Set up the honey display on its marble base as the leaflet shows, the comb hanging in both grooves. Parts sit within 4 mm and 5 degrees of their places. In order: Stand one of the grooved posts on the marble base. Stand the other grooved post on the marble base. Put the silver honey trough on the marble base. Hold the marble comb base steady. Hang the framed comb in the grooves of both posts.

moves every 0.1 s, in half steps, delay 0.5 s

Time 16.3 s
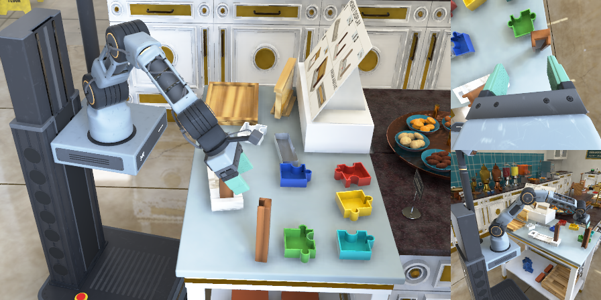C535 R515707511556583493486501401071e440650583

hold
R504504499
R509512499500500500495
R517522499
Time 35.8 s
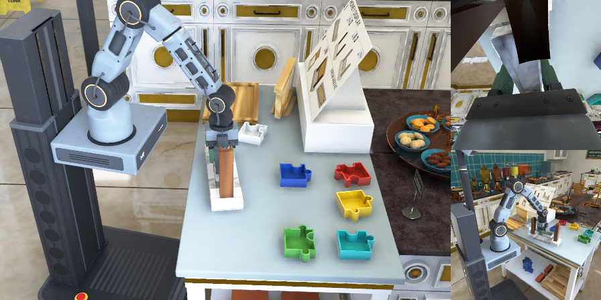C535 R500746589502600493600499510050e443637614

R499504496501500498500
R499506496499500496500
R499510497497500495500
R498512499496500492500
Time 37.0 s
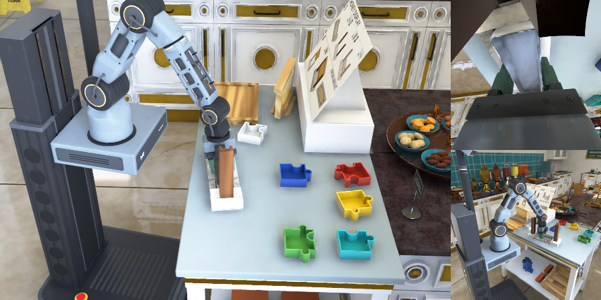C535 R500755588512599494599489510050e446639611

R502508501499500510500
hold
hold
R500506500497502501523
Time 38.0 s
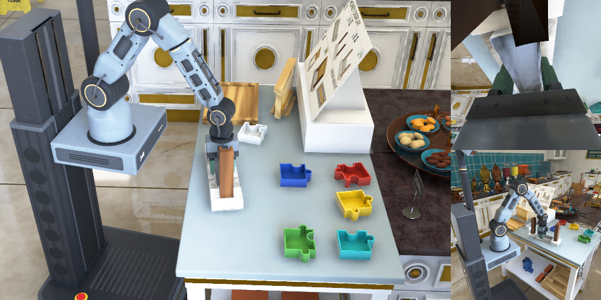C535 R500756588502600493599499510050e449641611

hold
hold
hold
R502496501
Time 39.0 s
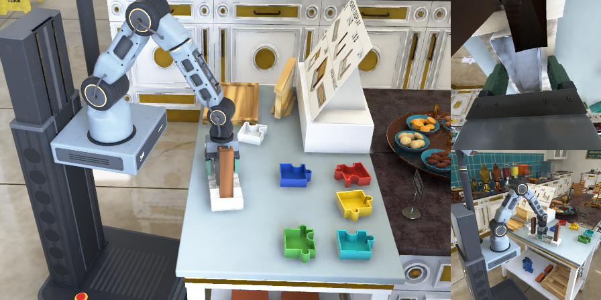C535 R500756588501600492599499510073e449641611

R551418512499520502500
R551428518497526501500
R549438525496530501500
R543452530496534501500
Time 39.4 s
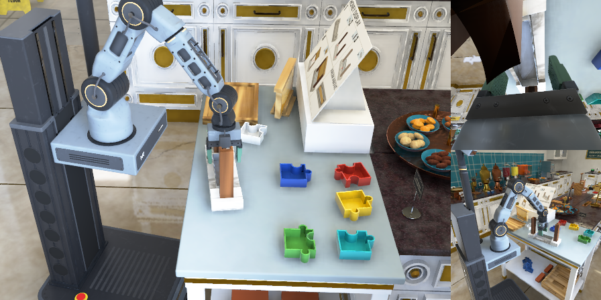C535 R502744589502600491600499508076e443637614

R537462535496538501500
R532474539496544501500
R526484544495548503497
R523494549494552505500
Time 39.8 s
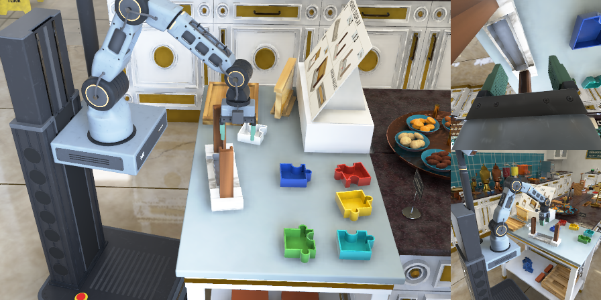C535 R512726592500599490600499494076e441635618

R519502552494554505500
R519504554495554503500
R517504553495556503500
R516504555496556505500
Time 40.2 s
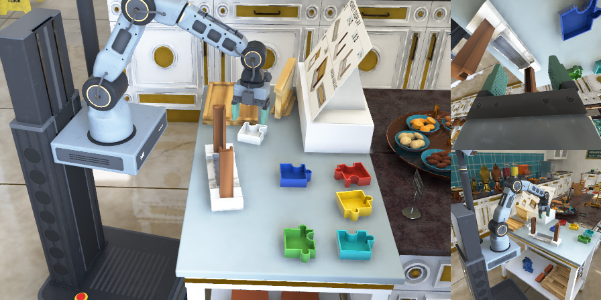C535 R521717601495599487592499460076e447638621

R518504556498556506500
R518504556498556506500
R518502556498554508500
R518502556500554508500
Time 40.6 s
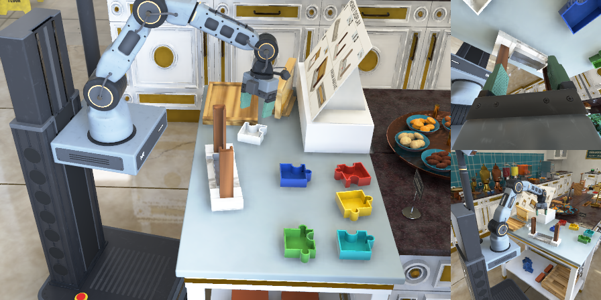C535 R525717611488598486572499431073e452640624

R518504556500556506497
R518504556500556506500
R518504558502556507500
R520504558502556507500
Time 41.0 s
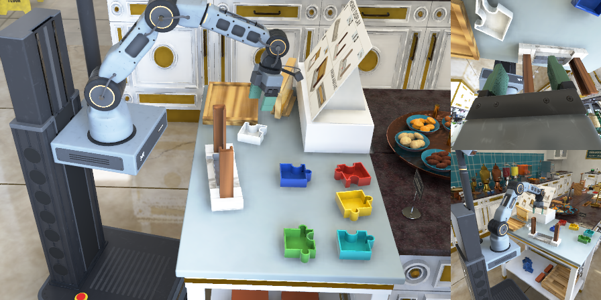C535 R529717624478597491536500407073e459645627

R520502558502556507500
R520502558505556506500
R522504557505556506500
R522504557505556506500
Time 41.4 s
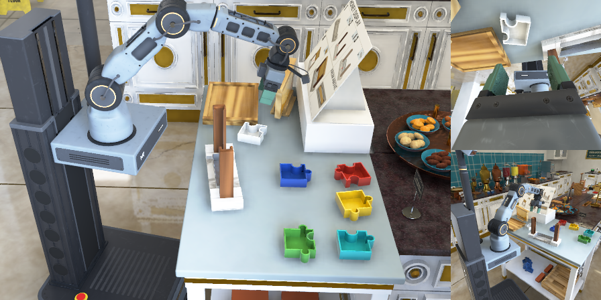C535 R533718636471596502495500400073e465651630

R522504557505554506500
R522502557507554504497
R522502557508556502500
R524502558508558502500
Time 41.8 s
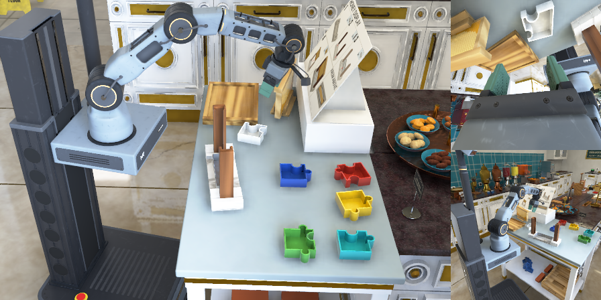C535 R537718649470594516453500412070e469656633

R524502558506556502500
R525504556506556502500
R525502556508556500500
R523502553508554500500
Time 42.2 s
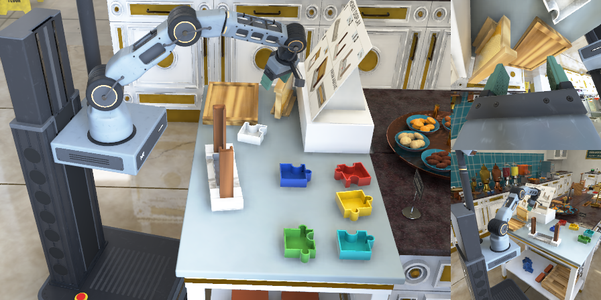C535 R542719662476592531421500438070e471659635

R524502551506552500500
R522502544506544500500
R517500534505536497500
R510500522503524499500
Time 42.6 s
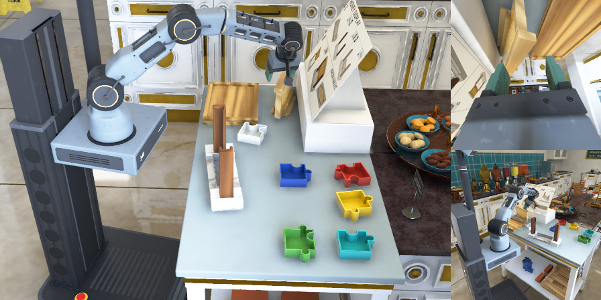C535 R547720675490590543403500478067e470658638

R507500513503514499500
R505502506
R499500502500502500500
hold
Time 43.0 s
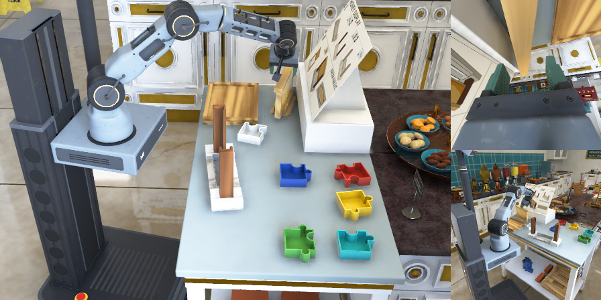C535 R552720686507587549401500516067e469657642

hold
R502506501500500500497
R503514505
R505524512
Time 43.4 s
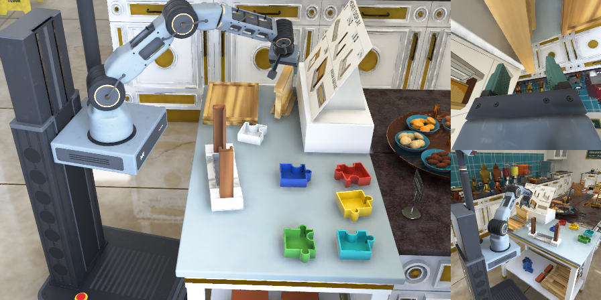C535 R554720690514586549404500528067e468656643

R505532516
R505536516
R505536518501500498485
R507532519
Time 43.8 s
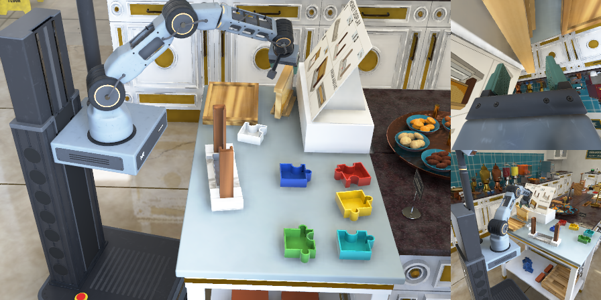C535 R554721690515586549404500529067e468656643

R505530516500500500492
R505522512
R502514507
R501506504
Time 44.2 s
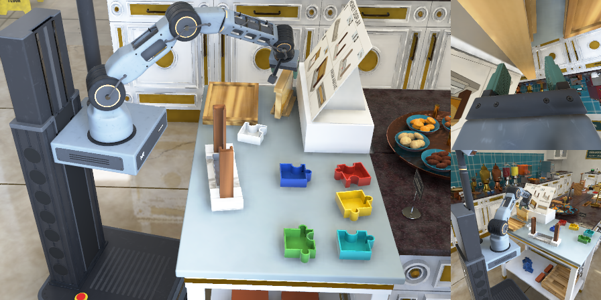C535 R555727693514586549404500529064e470660645

hold
hold
R498500499500500500460
R499500497500500500460
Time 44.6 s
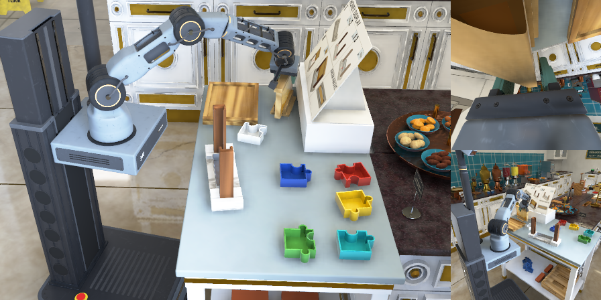C535 R556734697515586549404500529047e472664647

R500500500500500500460
hold
R500500500500500500461
hold
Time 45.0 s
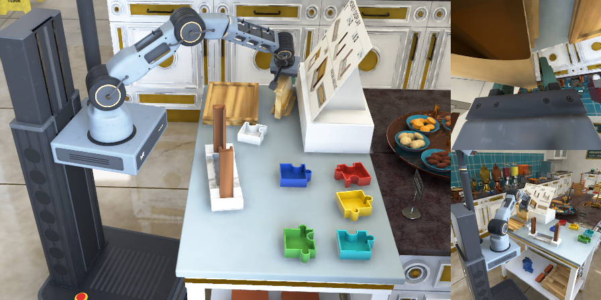C535 R556735697515586549404500529047e473665647

hold
hold
hold
hold
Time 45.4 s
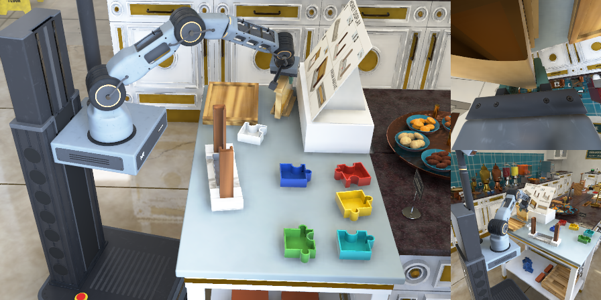C535 R556735697515586549404500529029e473665647

R500492500
R500482500
R500460500
R499442497
R499430496
R495426494500496500500
R487428488500488500500
R478438476501480498500
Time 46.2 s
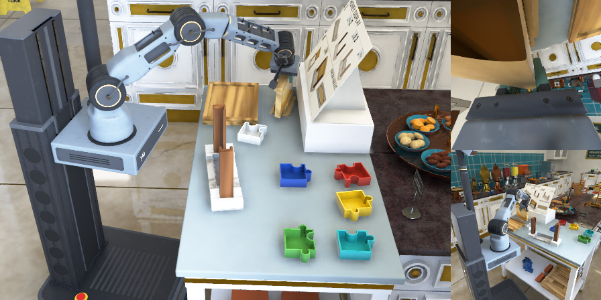C535 R556733697515586549404500529029e472664647

R469448465501470498500
R457458455500460500500
R449466449500452500500
R445468441500446500500
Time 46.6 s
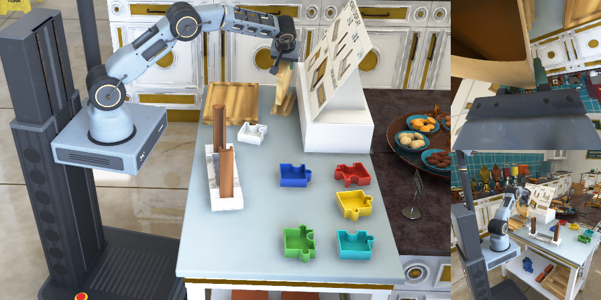C535 R555718696513586549404500526029e470660646

R444470439500446500500
R442470436500444500500
R442470436500446500500
R442470436500446500500
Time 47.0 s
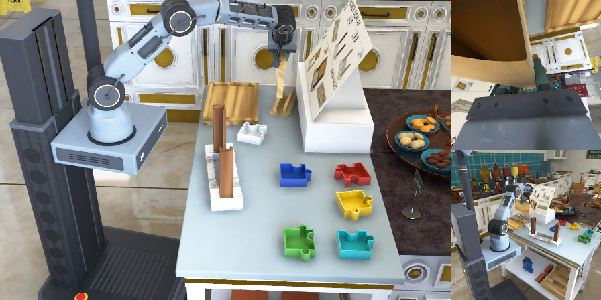C535 R548708688501586551400501501029e466654642

R442472436498444499500
R442472436498444499500
R442470436499444502500
R445470435499446502500
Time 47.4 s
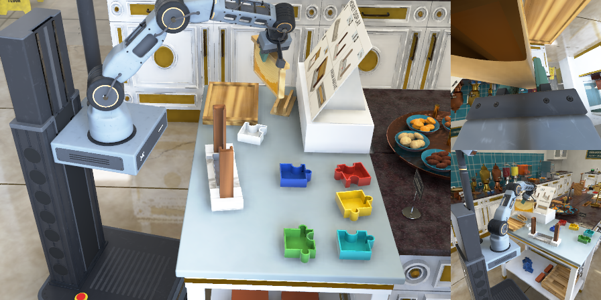C535 R535702675481586547408501460029e463650637

R447472435500446500500
R447472433500444500500
R451472435498444499500
R459476435498444499500
